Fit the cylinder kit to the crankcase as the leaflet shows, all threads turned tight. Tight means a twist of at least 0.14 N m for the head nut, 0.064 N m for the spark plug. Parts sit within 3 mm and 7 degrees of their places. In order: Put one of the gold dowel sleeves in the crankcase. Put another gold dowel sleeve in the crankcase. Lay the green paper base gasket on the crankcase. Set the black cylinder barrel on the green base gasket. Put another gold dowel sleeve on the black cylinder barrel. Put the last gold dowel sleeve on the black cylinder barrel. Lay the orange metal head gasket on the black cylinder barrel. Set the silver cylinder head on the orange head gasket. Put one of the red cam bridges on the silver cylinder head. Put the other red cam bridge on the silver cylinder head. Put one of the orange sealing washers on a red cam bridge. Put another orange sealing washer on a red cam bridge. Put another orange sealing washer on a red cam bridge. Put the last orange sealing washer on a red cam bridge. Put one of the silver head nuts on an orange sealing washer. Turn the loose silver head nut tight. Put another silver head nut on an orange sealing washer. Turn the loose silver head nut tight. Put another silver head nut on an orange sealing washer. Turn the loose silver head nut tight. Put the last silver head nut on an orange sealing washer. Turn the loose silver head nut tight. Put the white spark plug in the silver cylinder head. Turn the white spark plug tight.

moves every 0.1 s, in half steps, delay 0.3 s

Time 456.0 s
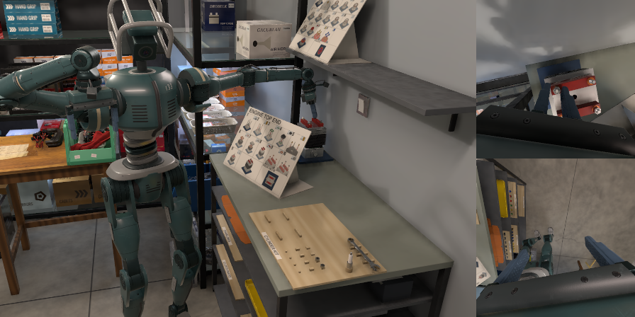C523 R400611542500600500418500442110e331584553 L599664760528596502502501400021e511610742

L498500502500386500500
L498500502500386500500
L498500500500390500500
L498500498500412500488
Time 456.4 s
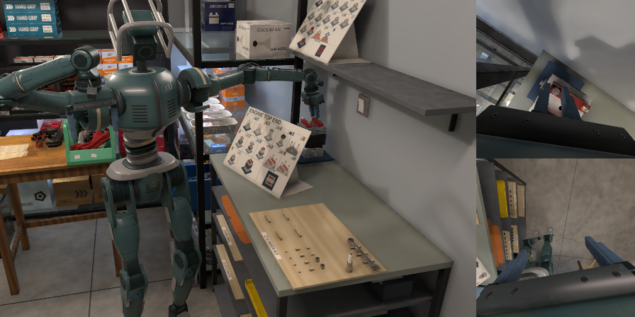C523 R400611542500600500418500442110e331584553 L599664760518596521574501433021e516608738

L498502500500454500500
hold
hold
L500500502500516500500
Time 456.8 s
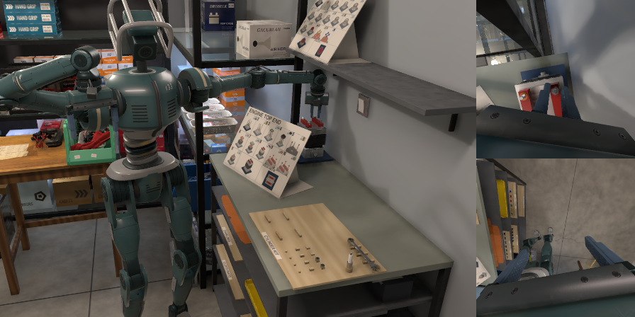C523 R400611542500600500418500442110e331584553 L599664760501596528600500498014e525611727

L502500502500548500500
L502500502500572500500e458490551
L502500502500580498500
L502500502500580498500
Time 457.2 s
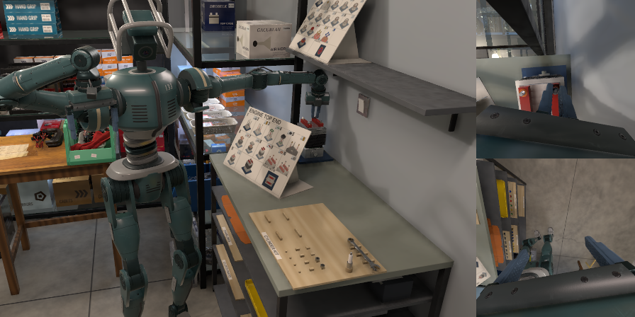C523 R400611542500600501418500442110e331584553 L598664760503596528600500490012e523609730

L502500502500580500500
L500500502502580500500
L500500502502580498500
L500500502500582498500
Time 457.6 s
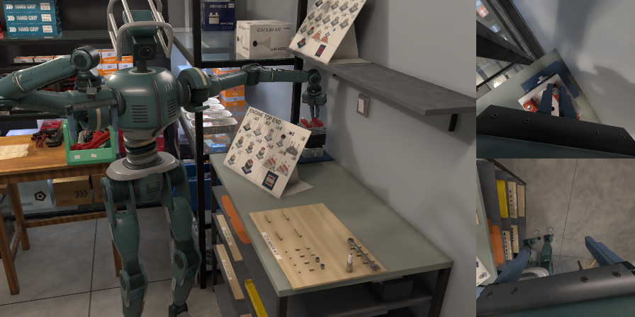C523 R400611542500600501418500442110e331584553 L599664760516596523582500443012e516608738

L500500502500582500500
L500498502502580500500
L500498502502580498500
L500498502502580498500
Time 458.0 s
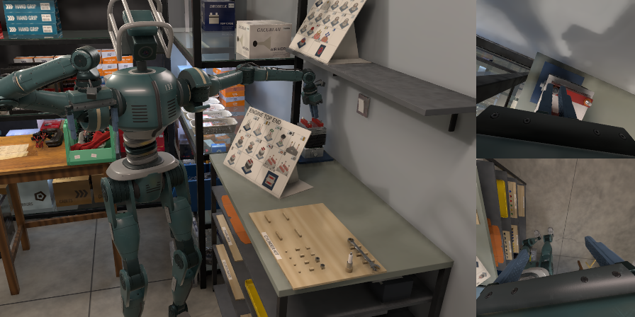C523 R400611542500600501418500442110e331584553 L599664759527596507528500404012e511609742

L500498502502580498500
L500496504502566498500
L500496504500536498500
L500496504500510498510
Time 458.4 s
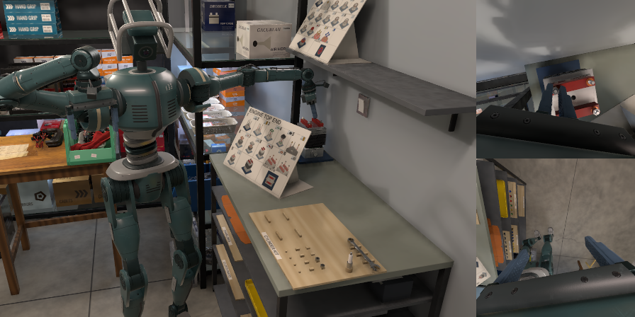C523 R400611542500600500418500442110e331584553 L599664759526596492470500405012e515611739

L500496504500500498509
hold
L502500500
L502500500500482500500
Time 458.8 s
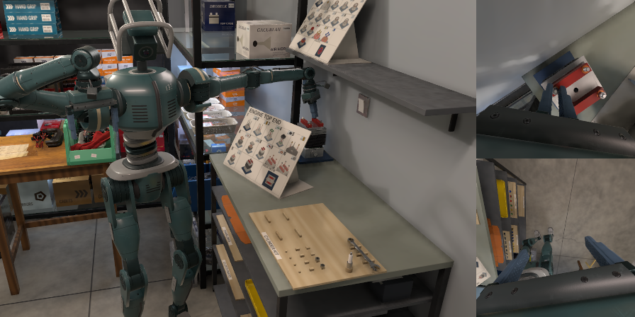C523 R400611542500600500418500442110e331584553 L599664759524596486449500414021e517612736

L502500500500446502500
L500500504500418502500
L500502502500402502500
L498502502500394502500e483494513
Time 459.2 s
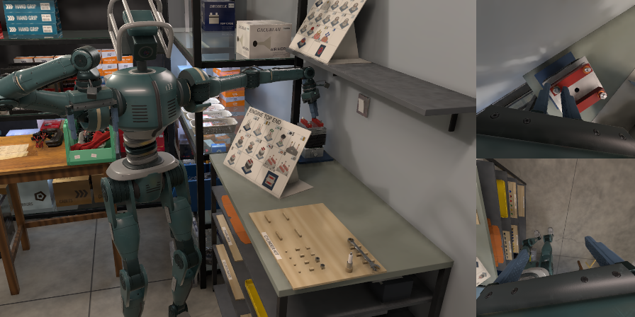C523 R400611542500600500418500442110e331584553 L599664759525596488458500409021e515611739

L500502500500390500500
L500500502500388500500
L498500500500388502500
L498500502498386502500
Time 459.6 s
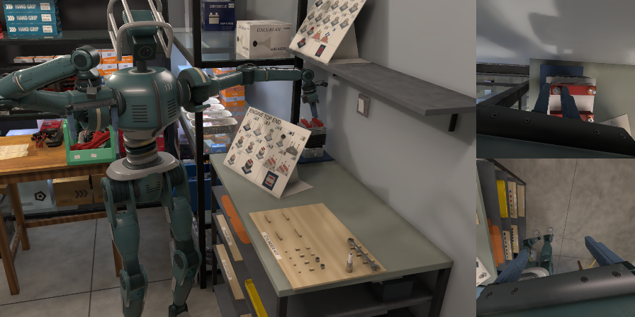C523 R400611542500600500418500442110e331584553 L599664760526596509530501405021e511609742

L500502500500388500500
L498502500500394500488
L498500498500428500500
L498500500
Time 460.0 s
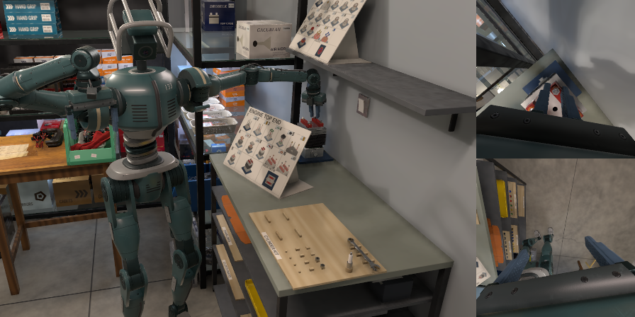C523 R400611542500600500418500442110e331584553 L599664760511596525591500458021e520609733

hold
hold
L502500502500526500500
L502500502500560500500
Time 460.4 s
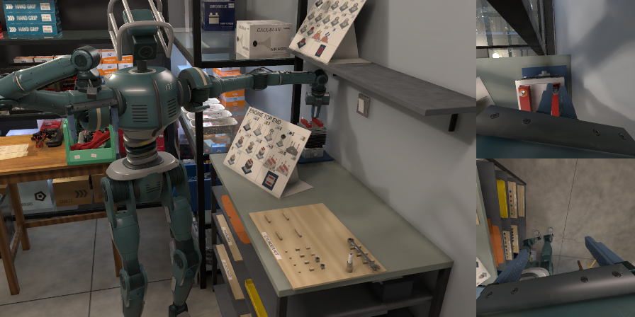C523 R400611542500600500418500442110e331584553 L598664760500596528600500499013e526611727

L502500502500578498500
L502500502500580498500
L502500502500580500500
L500500502500582500500
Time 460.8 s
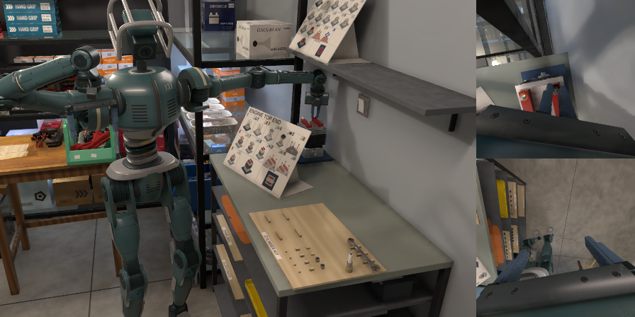C523 R400611542500600501418500442110e331584553 L599664760508596527596500471012e520608734

L500500502500582498500e470506528
L500500502502582498500
L500500502502580498500
L500498502502580500500
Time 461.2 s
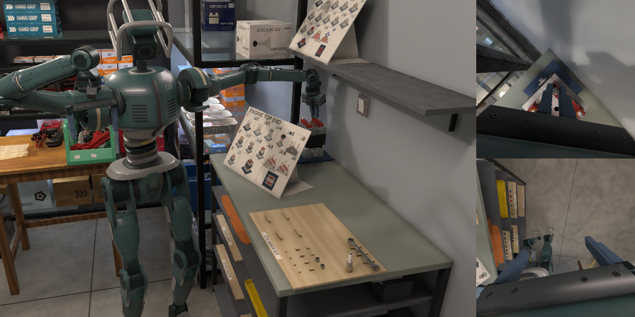C523 R400611542500600501418500442110e331584553 L599664760520596519569500427012e514607739

L500498502502582500500
L500498502500582498500
L500498502500580498500
L500496504502578498500
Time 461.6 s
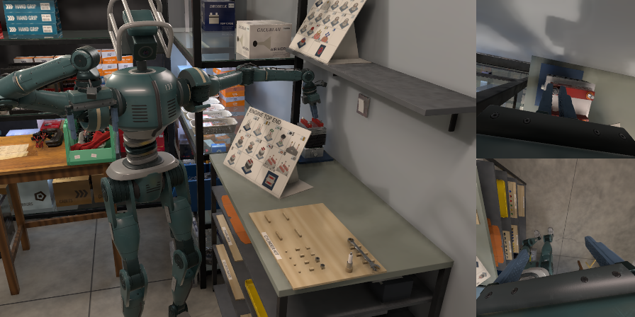C523 R400611542500600501418500442110e331584553 L599664759527596502508500400012e511610742

L500496504502554498500
L500496504502522496500
hold
L500496506500502498500
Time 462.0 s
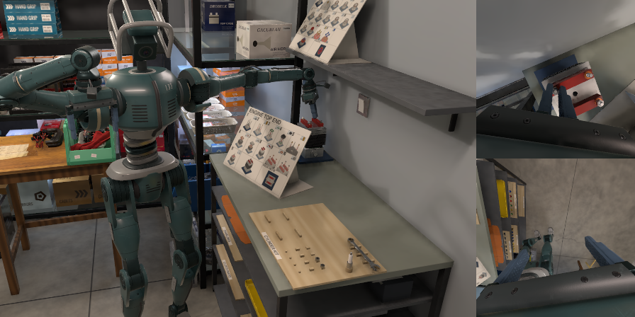C523 R400611542500600500418500442110e331584553 L599665759523596487453499412012e518612736

hold
hold
hold
L500496506500498498509
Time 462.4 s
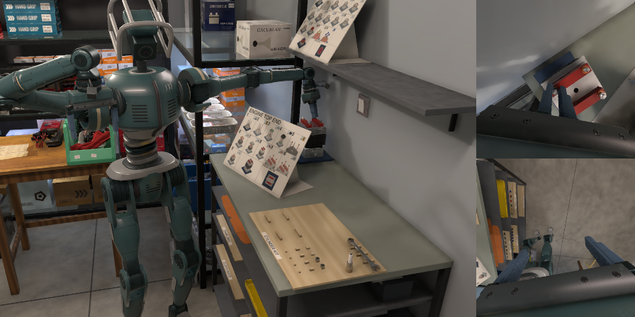C523 R400611542500600500418500442110e331584553 L599665759523596486448499414012e518612736

hold
L500498502500500500500
hold
L502500498502494500500
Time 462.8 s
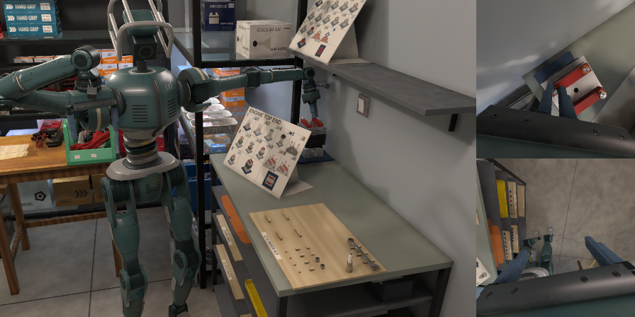C523 R400611542500600500418500442110e331584553 L599664760524596486449500414021e517612736

L500500500500462500500
L500500504500426502500
L498502504500406502500
L500502500500398500500
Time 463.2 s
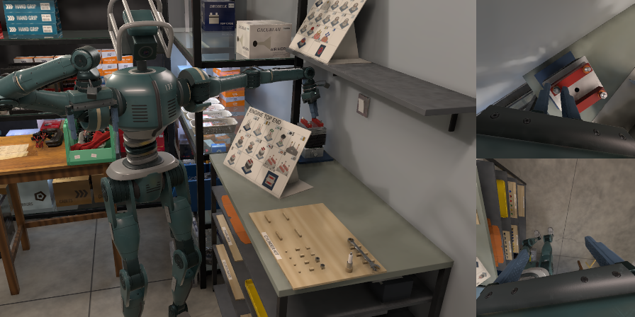C523 R400611542500600500418500442110e331584553 L599664759524596487453500411021e515612738

L500500502500392500500
L500500502498388502500
L500502500498386502500
L500502500500386500500
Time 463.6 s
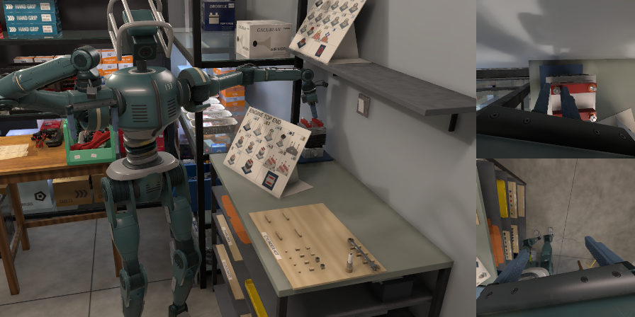C523 R400611542500600500418500442110e331584553 L599664760527596507521501402021e511608742

L498500500500388500500
L498500502500390500500
L498500500500412500488
L498502498500456500500
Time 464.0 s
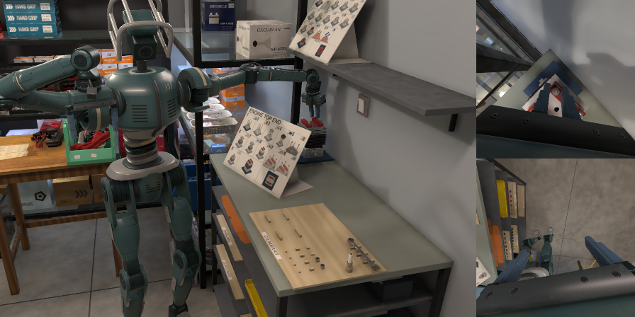C523 R400611542500600500418500442110e331584553 L599664760514596525587500450021e519608735

L498500500500488500500
hold
L500500502500516500500
L502500502500546500500
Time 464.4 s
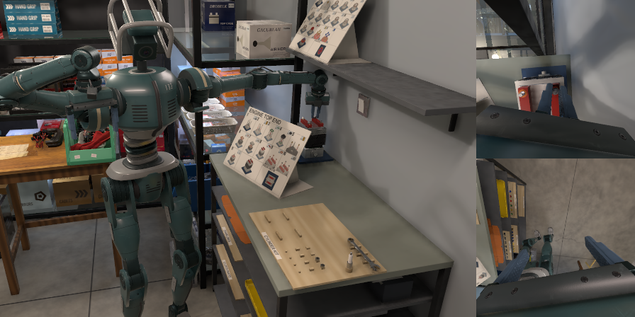C523 R400611542500600500418500442110e331584553 L598664760500596528600500499013e526610727

L502500502500570500500e458490549
L502500502500580500500
L502500502500582498500
L502500502500582498500
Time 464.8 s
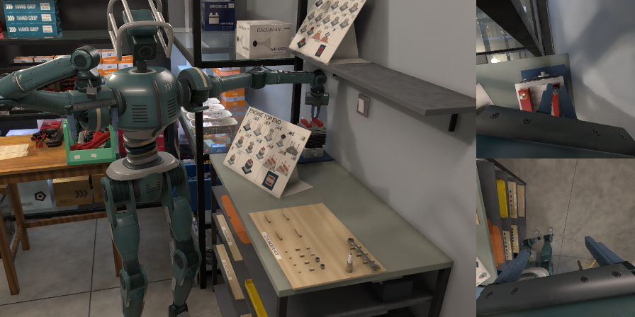C523 R400611542500600501418500442110e331584553 L599664760506596527597500477012e521609733

L500500502500580500500
L500500502502580500500
L500498502502582498500
L500498502502582498500
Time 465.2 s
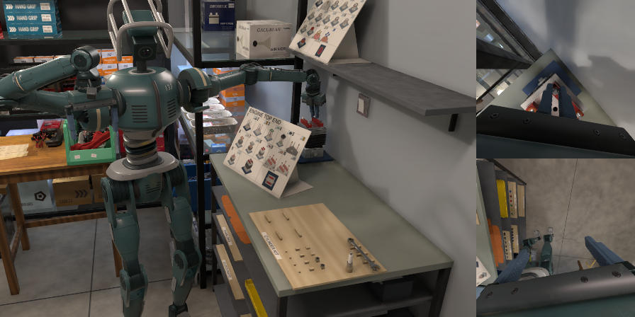C523 R400611542500600501418500442110e331584553 L599664760521596518567500426012e513608740

L500498502500580500500
L500498502502580500500
L500498504502580498500
L500496504500582498500
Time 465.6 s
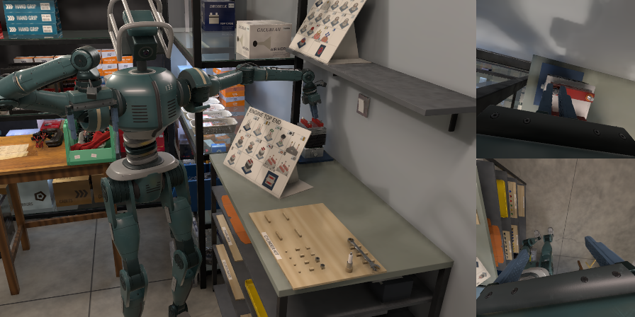C523 R400611542500600500418500442110e331584553 L599664759527596506521500402012e511609742

L500496504500566496500
L500496504502534496500
hold
hold
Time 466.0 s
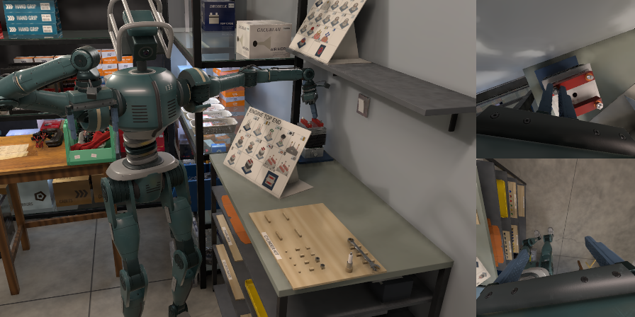C523 R400611542500600500418500442110e331584553 L599665759524596487457499410012e517612737

hold
hold
L500496506500500500509
hold
hold
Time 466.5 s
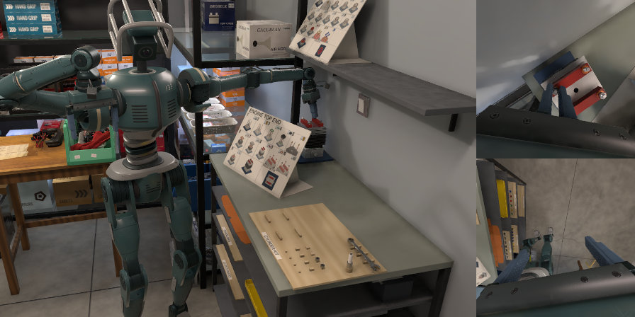C523 R400611542500600500418500442110e331584553 L599665759523596486449500414012e518612736

hold
L502500500502494500500
L502500500500460500500
L500502502500426500500
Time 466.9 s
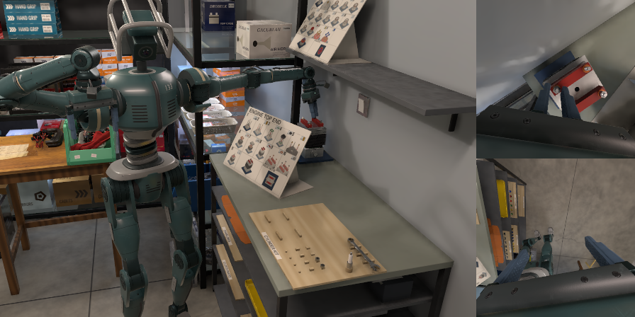C523 R400611542500600500418500442110e331584553 L599664760523596486449499414021e518612736

L498502504500406500500
L500500502500398502500
L500500500498392502500
L500502500498388500500
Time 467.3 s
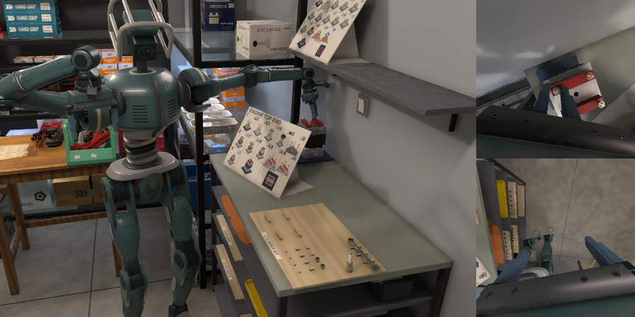C523 R400611542500600500418500442110e331584553 L599664760526596493474500403021e513611740

L498502502500386500500
L498500502500386502500
L498500500500388502500
L500500500500390500500
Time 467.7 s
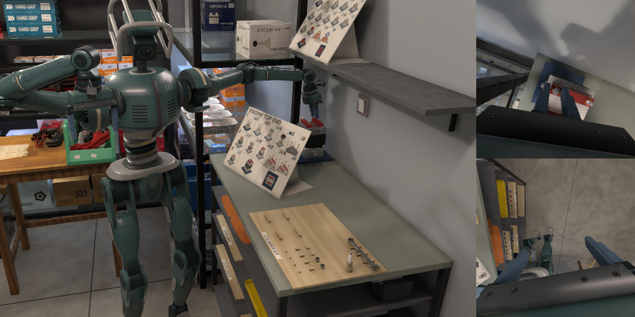C523 R400611542500600500418500442110e331584553 L599664760522596517559500419021e514607740

L498502500500412500488
L498502498500456500500
L498500500500488500500
L500500500
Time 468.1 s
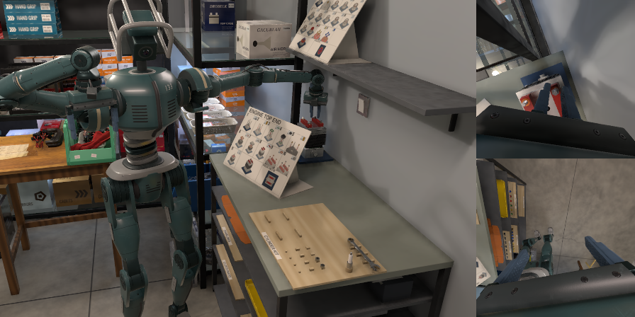C523 R400611542500600500418500442110e331584553 L599664760503596528599500487021e525610728

L500500500500516500500
L502500500500548500500
L502500502500572498500e458486555
L502500502500578498500
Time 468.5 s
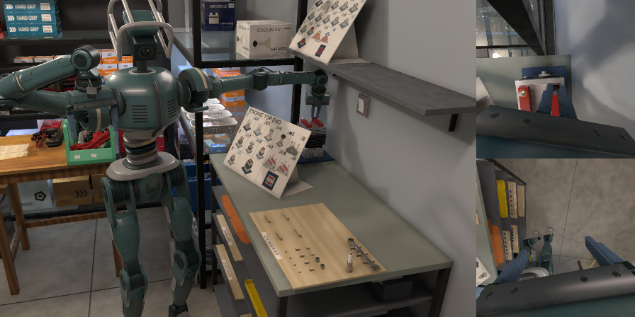C523 R400611542500600500418500442110e331584553 L598664760500596528600500498013e525610727

L502500500500580500500
L500500500500580500500
L500500502500580500500
L500500502500580500500
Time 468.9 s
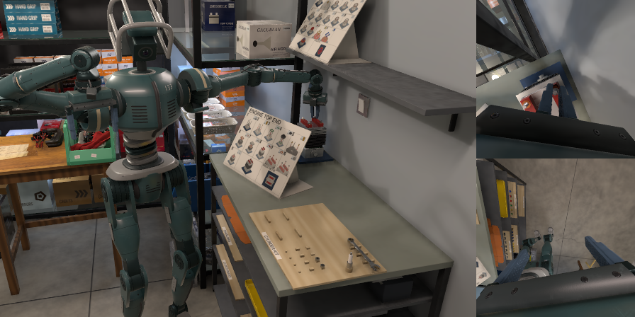C523 R400611542500600501418500442110e331585553 L599664760514596524586500449012e516607737

L500500502502580500500
L500498502502580498500
L500498502500580498500
L500498502500580498500
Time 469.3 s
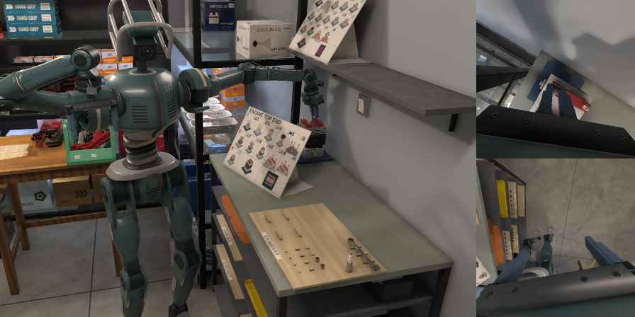C523 R400611542500600501418500442110e331585553 L599664760525596511542500409012e512608741

L500498504502580498500
L500498504502580498500
L500496504502564498500
L500496504502534498500
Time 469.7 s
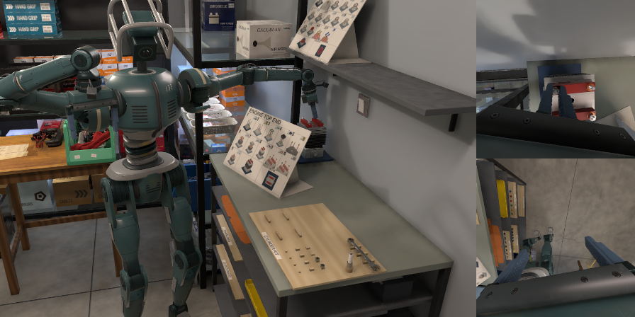C523 R400611542500600501418500442110e331585553 L599664759527596495484499401012e513610740

hold
hold
hold
hold
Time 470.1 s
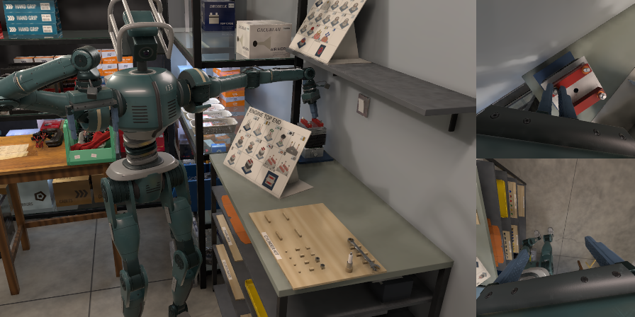C523 R400611542500600500418500442110e331585553 L599665759523596486448500415012e518612736

L500496506500498500509
hold
hold
hold
L502500500500492500500
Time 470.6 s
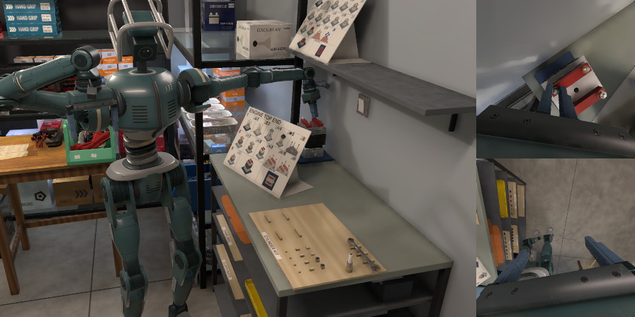C523 R400611542500600500418500442110e331585553 L599664760523596486448500414021e518612736

L502502500500462500500
L500502502500430502500
L498500504500410502500
L500500502500398500500
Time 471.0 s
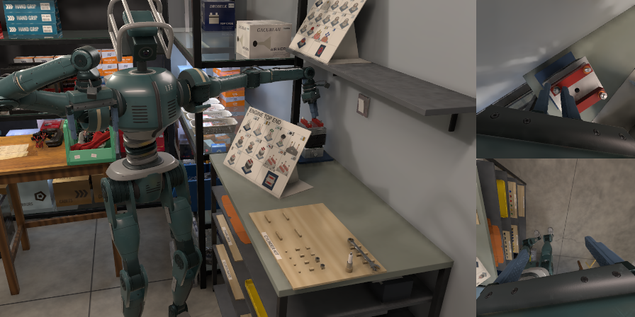C523 R400611542500600500418500442110e331585553 L599664759525596489459500409021e516611738

L500502502500392500500
L498502502498390502500
L500500500498388502500
L498500500500386502500
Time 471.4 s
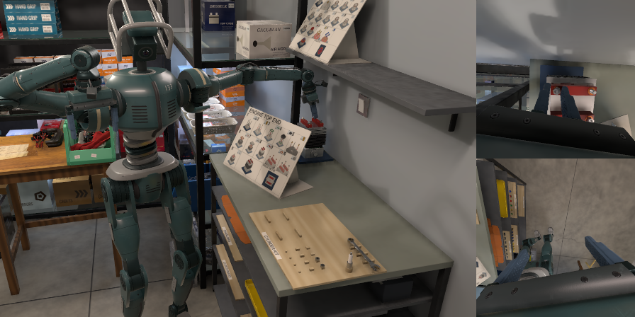C523 R400611542500600500418500442110e331585553 L599664760526596509529501404021e511608742

L498502500500386500500
L498500502500386500500
L498500500500408500485
L498504498500452500500
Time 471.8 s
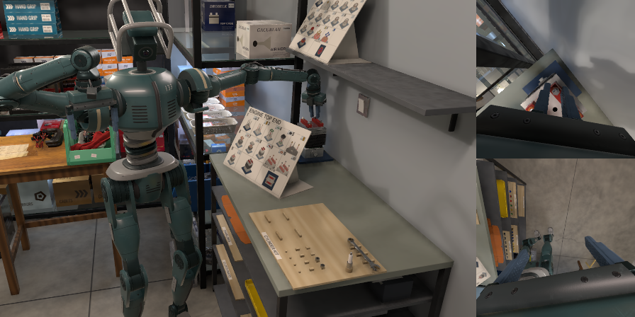C523 R400611542500600500418500442110e331585553 L599664760512596525591500458021e519607735

hold
hold
L500500502500512500500
L502500502500534500500
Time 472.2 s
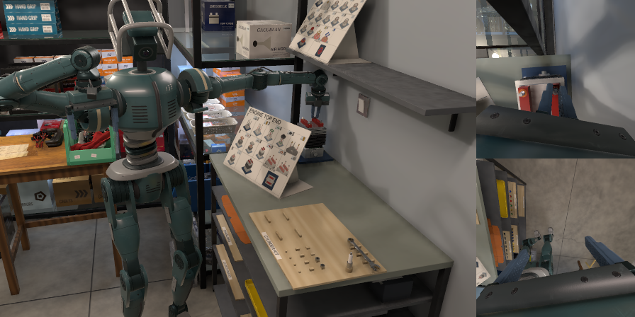C523 R400611542500600500418500442110e331585553 L599664760501596528600500499012e526611727

L502500502500550500500
L502500502500556500500
L500500502502558500500e467494538
L500500502502558498500
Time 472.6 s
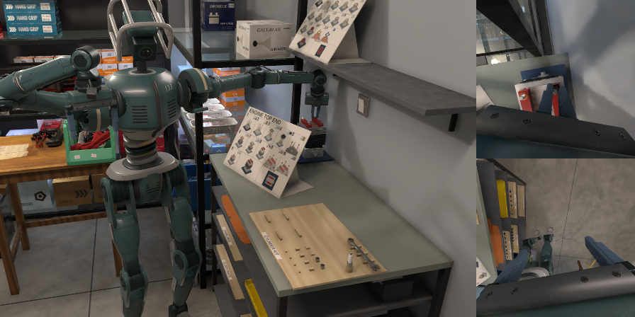C523 R400611542500600501418500442110e331585553 L599664760506596527598500478012e522609731

L500500502500556500500
L500500502500556500500
L500500502500556500500
L500500502500558500500
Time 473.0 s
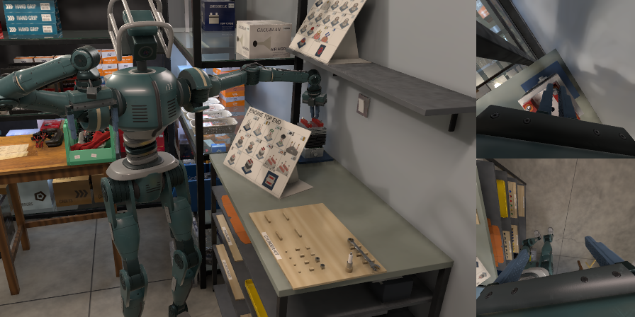C523 R400611542500600500418500442110e331584553 L599664760517596523580500440012e516607738

L500500502500558498500
L500500504500556498500
L500500504500556500500
L500500504500556500500
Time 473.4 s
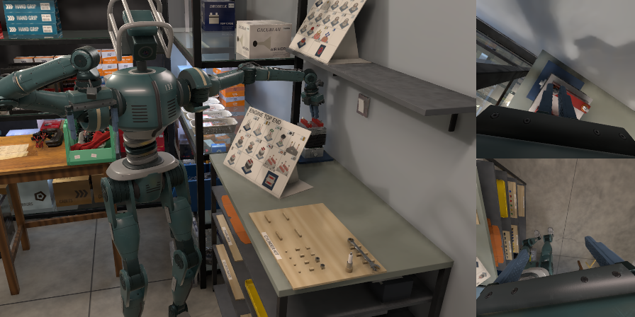C523 R400611542500600501418500442110e331584553 L599664760524596514549500413012e512607741

L500500504500558498500
L500498504502558498500
L500498504502556498500
L500498504500556498500
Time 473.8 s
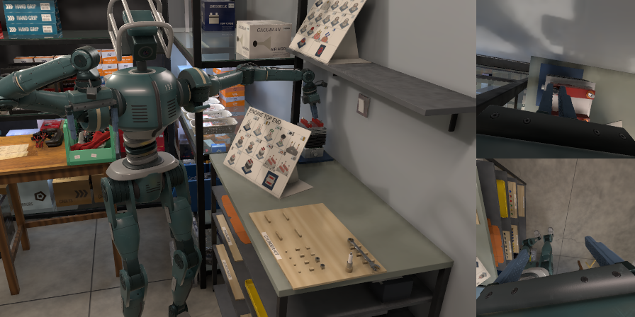C523 R400611542500600501418500442110e331584553 L599664759527596502509500400012e511609742

L500498504500558498500
L500498504502558498500
L500498504502548498500
L500500500500500500500
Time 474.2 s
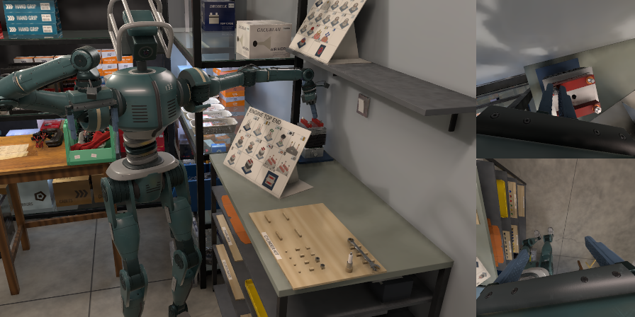C523 R400611542500600501418500442110e331584553 L599665759525596491469499405012e514611739

hold
hold
hold
hold
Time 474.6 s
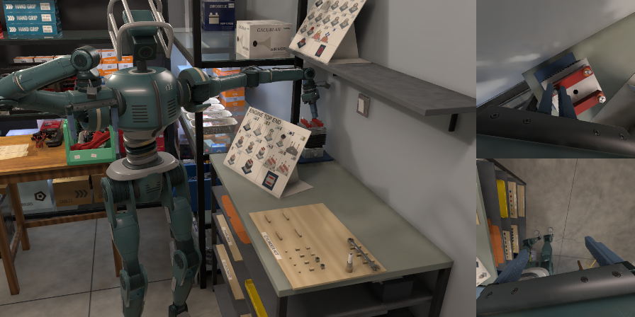C523 R400611542500600500418500442110e331584553 L599665759524596489459500409012e516611738

hold
hold
L500500500500500500510
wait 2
L500500500
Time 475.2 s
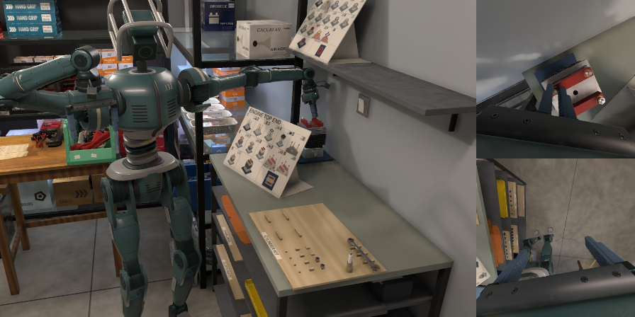C523 R400611542500600500418500442110e331584553 L599665759524596488459499409012e516611738

L500500500500492500500
L500500500500460502500
L500500502500426502500
L500500502498410502500
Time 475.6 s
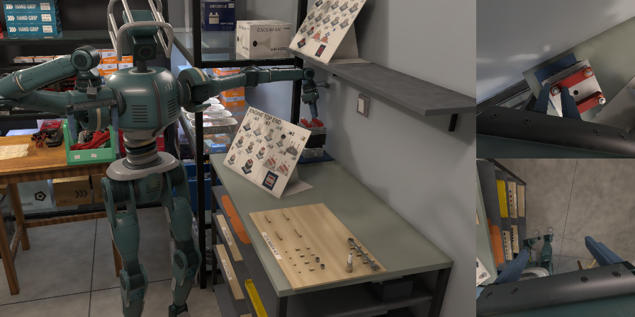C523 R400611542500600500418500442110e331584553 L599665759524596489460499409022e515611738

L500500502498406500500
L500502502500406502500
L498502502500412502500
L500502500500444500500
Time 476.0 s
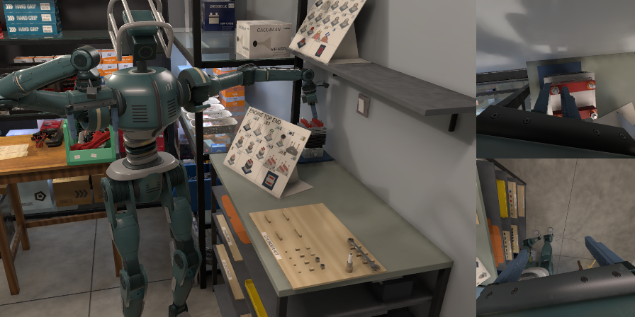C523 R400611542500600500418500442110e331584553 L599664759526596500503499400022e512609741

L500500498500480500485
hold
hold
hold
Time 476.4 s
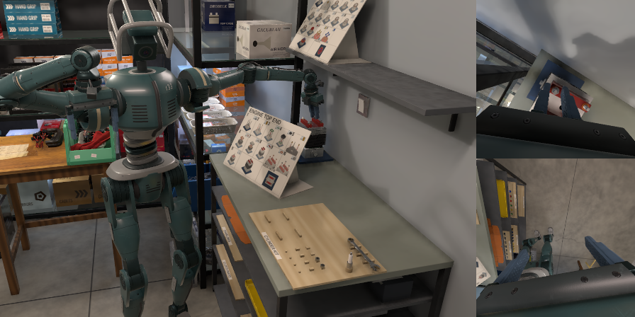C523 R400611542500600500418500442110e331584553 L599664760522596516559500419022e513607740

L500502500
hold
L500502500498502500500
L502502500498510500500
